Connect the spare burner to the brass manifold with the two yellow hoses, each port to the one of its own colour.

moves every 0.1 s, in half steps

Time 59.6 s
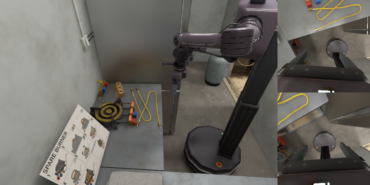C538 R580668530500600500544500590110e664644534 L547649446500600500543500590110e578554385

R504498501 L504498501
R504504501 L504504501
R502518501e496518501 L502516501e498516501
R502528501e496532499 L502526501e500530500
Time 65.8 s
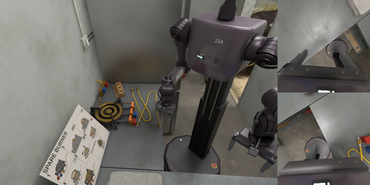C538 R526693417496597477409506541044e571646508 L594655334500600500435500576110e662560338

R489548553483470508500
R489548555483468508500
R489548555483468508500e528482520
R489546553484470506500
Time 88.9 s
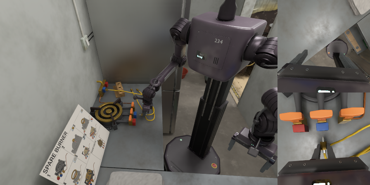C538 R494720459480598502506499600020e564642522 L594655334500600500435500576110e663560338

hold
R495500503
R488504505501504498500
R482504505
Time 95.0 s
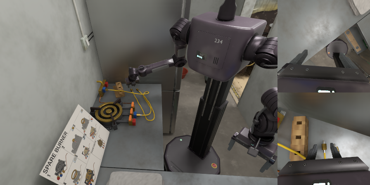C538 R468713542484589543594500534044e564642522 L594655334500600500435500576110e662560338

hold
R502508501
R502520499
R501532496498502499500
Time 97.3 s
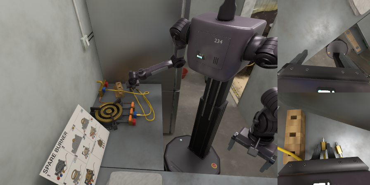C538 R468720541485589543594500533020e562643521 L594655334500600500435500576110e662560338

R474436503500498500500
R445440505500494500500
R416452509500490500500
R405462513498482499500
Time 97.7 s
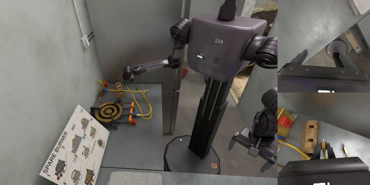C538 R454708542483589542592499539020e554644520 L594655334500600500435500576110e662560338

R411470514498476499500
R437482516499470502500
R465492513499466502500e486494506
R484498512499464502500
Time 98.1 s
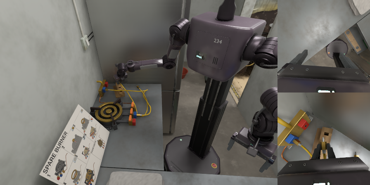C538 R441705545474589536580500560020e545643520 L593654334500600500435500576110e663560338

R490500512500464500500
R493506510500464500500
R491506510500464500500
R491504510498464499500
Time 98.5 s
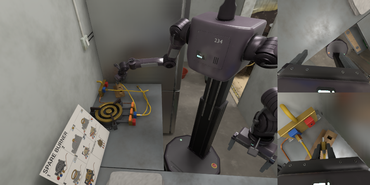C538 R439706548465589528560499580020e546643521 L594655334500600500435500576110e662560338

R492504512498464499500
R492504512500464500500
R493506510500464500500
R493504510500464500500
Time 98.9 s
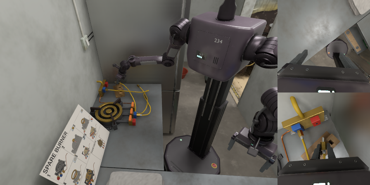C538 R437708550459589516536500593020e544641524 L594654334500600500435500576110e663560338

R493504510500464500500
R488508511500466500500
R483512510500468500500
R469518508500478500500
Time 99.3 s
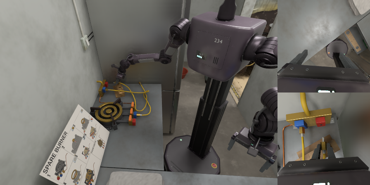C538 R433710552456589506512499599020e539637528 L594654334500600500435500576110e662560338

R457522506498488499500
R461518506
R474514503
R489506503
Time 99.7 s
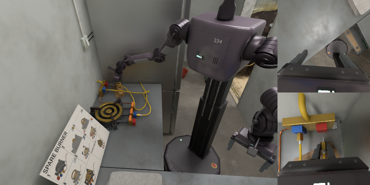C538 R425715553456590504509500600020e528634528 L593654334500600500435500576110e662560338

R498498501
hold
R502498501502500501500
hold
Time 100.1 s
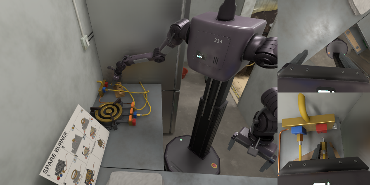C538 R425715553456590504509500600020e527634528 L594654334500600500435500576110e663560338

hold
R494498498500498500500
R484496499500496500500
R481494501
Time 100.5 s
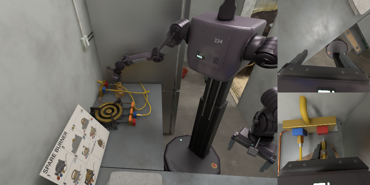C538 R422715553456590504508499600020e525633528 L594654334500600500435500576110e662560338

R485496502
R485498502
R485498502
R479498500
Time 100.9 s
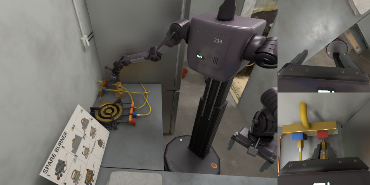C538 R419715553456590504508499600020e520631527 L594654334500600500435500576110e663560338

R470498502
R462498504
R460498503
R459498505
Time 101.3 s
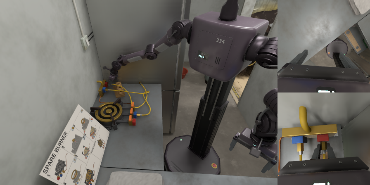C538 R416715553459591504508499600020e511626525 L595655333500600500435500576110e662560338

hold
hold
hold
R479498502
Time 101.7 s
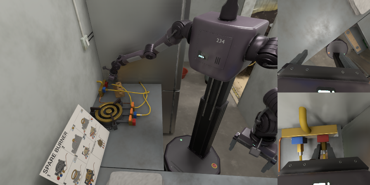C538 R416715553459591504508499600020e510625524 L595655334500600500435500576110e662559338

R489496501
R498496499
R504496499
R505496497
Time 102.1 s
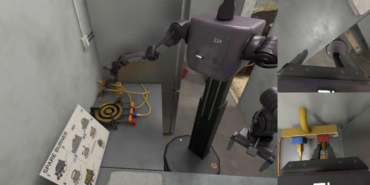C538 R416715553457590504508499600020e515628526 L593654334500600500435500576110e662560338

R505496497
hold
hold
R505496497499498502517
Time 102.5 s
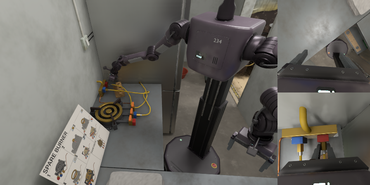C538 R416715553457590504508499600020e516629526 L593654334500600500435500576110e663560338

hold
hold
hold
R506496500
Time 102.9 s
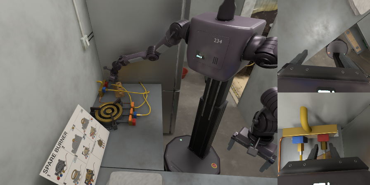C538 R416715553456590504507499600037e516629526 L594654334500600500435500576110e663560338

hold
R504498501
R508486500
R517472499500502500507
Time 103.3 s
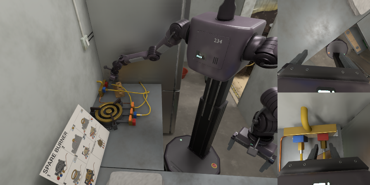C538 R417713553456590504507499600037e518629527 L593654334500600500435500576110e663560338

R533458495500508500500
R548452493499514502500
R558464494499524502500
R562480493500532500500
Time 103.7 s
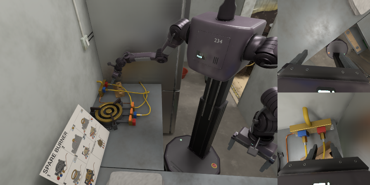C538 R428705552456589510522500598044e533635529 L594654334500600500435500576110e663560338

R563490491500536500500
R560492492500536500500
R561494499500534500500
R563494503502534501500
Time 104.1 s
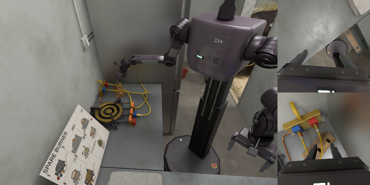C538 R441703551461589522547499588044e547641524 L593655334500600500435500576110e662560338

R565498506501536502500
R564500510499536502500e552504494
R563500514500536500500
R563502514500536500500
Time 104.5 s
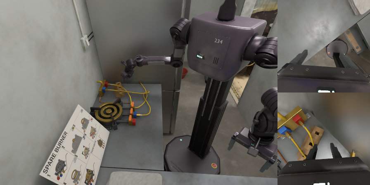C538 R455703553467589532570500572044e559642522 L594655334500600500435500576110e662560338

R564506516500534500500
R565510520502534501500
R566514525502536501500
R567518527500536500500
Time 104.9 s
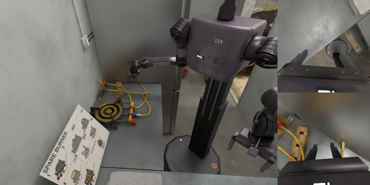C538 R470705557477589540587500550044e569641521 L594655334500600500435500576110e662560338

R567524529500536500500
R564526531502534501500
R558526529502530501500
R551524527500526500500
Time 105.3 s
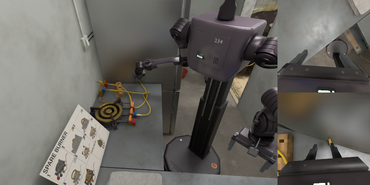C538 R483711563488588545596500527044e575640520 L594655334500600500435500576110e662560338

R536518521500520500500
R523510513500512500500
R513506506500506500500
hold
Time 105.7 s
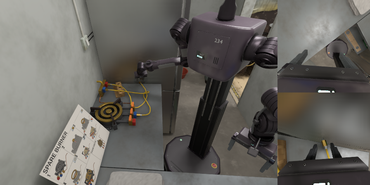C538 R488713565491588546598500519044e577640518 L594655334500600500435500576110e662560338

hold
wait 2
R501500502
R501500504
hold
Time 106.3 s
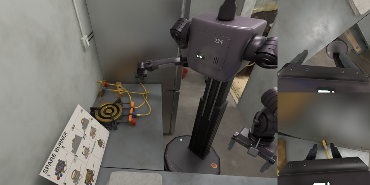C538 R488713566491588546598500519044e577640519 L594655334500600500435500576110e662560338

R499500502
hold
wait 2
R503514505500498500491e499496510
R504528507500496500500
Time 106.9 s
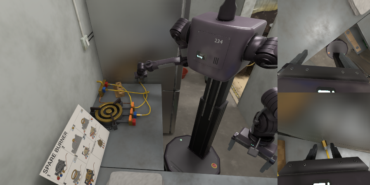C538 R488715566491588546598500520044e576640519 L594655334500600500435500576110e662560338

R504536509499496502500
R502538509501496502500
R501534504
R501526504
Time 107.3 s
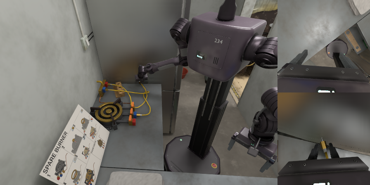C538 R488723568489588547598500522035e575640521 L594655334500600500435500576110e662560338

R501514502
hold
R502500501
R502500501500500500465
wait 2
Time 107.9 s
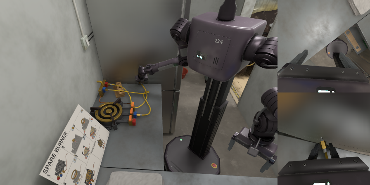C538 R488724568489588547598500522035e574640521 L594655334500600500435500576110e662560338

hold
hold
hold
hold
hold
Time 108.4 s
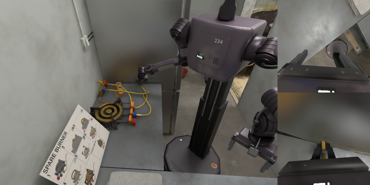C538 R488724567489588547597500523020e574640521 L594655334500600500435500576110e662560338

R502486499
R502470492
R501454475
R504444455498498499500
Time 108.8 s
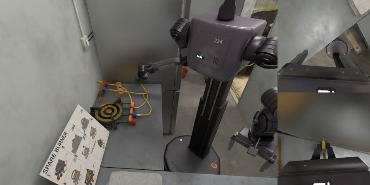C538 R488718565489588547598500522020e577639520 L594654334500600500435500576110e662560338

R509444432498496499500
R514452415500494500500
R517458409500494500500
R518462407500494500500
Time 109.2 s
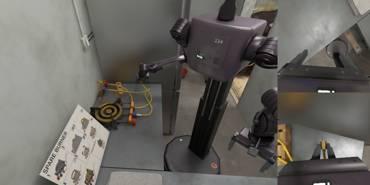C538 R490707547487588546596500526020e585635522 L594655334500600500435500576110e662560338

R517462405500492500500
R514464406498492499500
R513468404498490499500
R513472402500486500500
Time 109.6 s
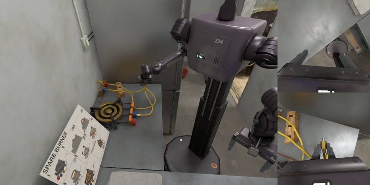C538 R494699526484588545594501533020e581626536 L594655334500600500435500576110e662560338

R514480400500482500500
R512486398498478499500e409478543
R511494395499474498500
R510502393498470499500
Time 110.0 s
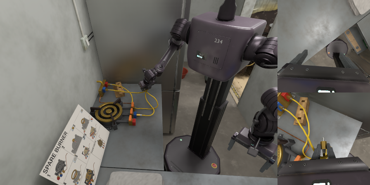C538 R496696503477587543587500549020e558620549 L594654334500600500435500576110e662560338

R509506394496466499500
R512510393497464497500
R526510387495458496500
R541506378493454496500
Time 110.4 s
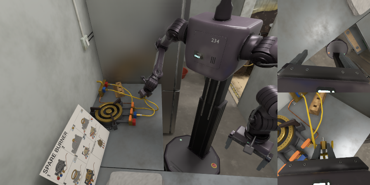C538 R492700485466585539575500566020e534622545 L591654336501600500435501576110e662560338

R551506373493452494500
R515490492501500502500 L520504489 B500500500
R522482519
hold
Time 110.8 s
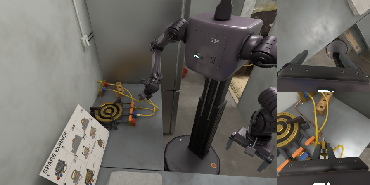C538 R492699482461582541572499569020e528621542 L593655334500600500435500576110e664562339

hold
hold
hold
R510498488
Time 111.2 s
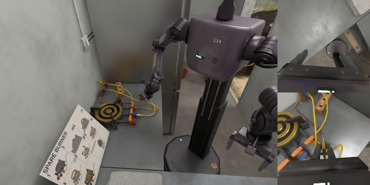C538 R491700483461583541572499569020e528622542 L592654335500600500435500576110e662560338

hold
R509496492
R505498495
hold
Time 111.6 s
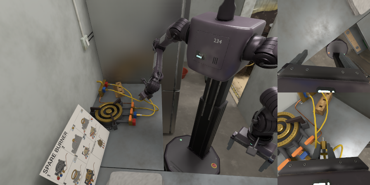C538 R491700483461583541572499569020e529621543 L593654334500600500435500576110e662560338

R504500495
hold
R505498497
R502498499
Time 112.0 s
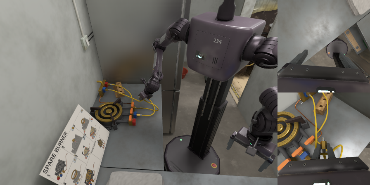C538 R491700483461583541572499570020e530621543 L593654334500600500435500576110e662560338

hold
hold
R493496502500498500500
R478492510501498502500
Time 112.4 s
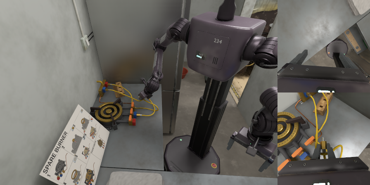C538 R490699484461583541571499570020e530621543 L593654334500600500435500576110e662560338

R462490523503498505500
R450486531505498505500
R439482539507496506500
R434482542508496509500
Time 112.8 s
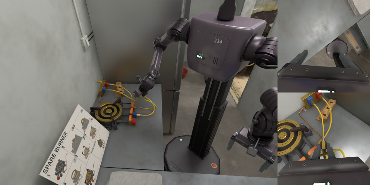C538 R479696490457580543569498572020e531619545 L593655334500600500435500576110e662560338

R432482541510496509500
R432480543510496509500
R432480541508496509500
R435480540508496509500
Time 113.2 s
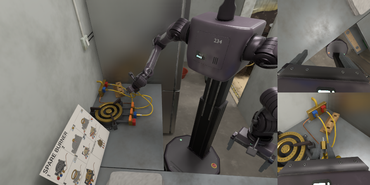C538 R464692499451574547567497574020e530617547 L593655334500600500435500576110e662560338

R441480539509496507500
R446482535509496507500
R459488526507498506500
R475490516
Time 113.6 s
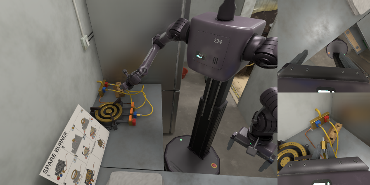C538 R452689507446568550565496576020e529615547 L593654334500600500435500576110e662560338

R490494507501500502500
hold
hold
hold
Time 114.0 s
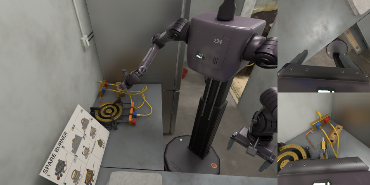C538 R450688507446567550565496576020e528615547 L593654334500600500435500576110e662560338

hold
R502498501
R502498499
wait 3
R505496491498496499500
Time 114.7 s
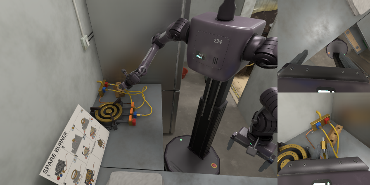C538 R450688507446567550565496576020e528615547 L593655334500600500435500576110e662560338

R507494481501490498500
R511492470504482495500
R514490456502474492500
R517490447502470492500
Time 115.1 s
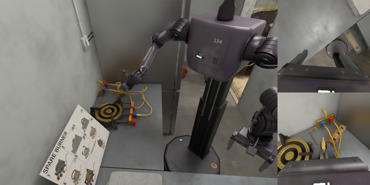C538 R452687500442569543554492584020e527613548 L593655334500600500435500576110e662560338

R521490441504468493500
R526492437503466490500
R531496434501464490500
R541500430499466489500
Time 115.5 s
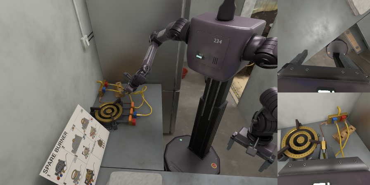C538 R458686486437572529529487595020e523610548 L593655334500600500435500576110e662560338

R547504428497468489500
R554510428495468488500e480498490
R558514429493470490500e479500488
R559514430493472488500e486512484
